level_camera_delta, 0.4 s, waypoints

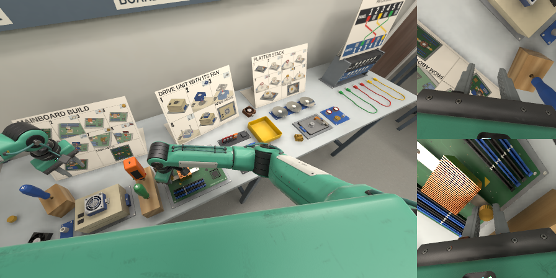R -167 688 280, 0 100 0, -18 0 -98, 22. L -522 581 274, -1 100 -1, -56 -1 -83, 42. Base. Camera 1581, 0 81 59, 100 0 0

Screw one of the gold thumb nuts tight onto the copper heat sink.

R500498499500595500478 L500500500500500500500 B500500500
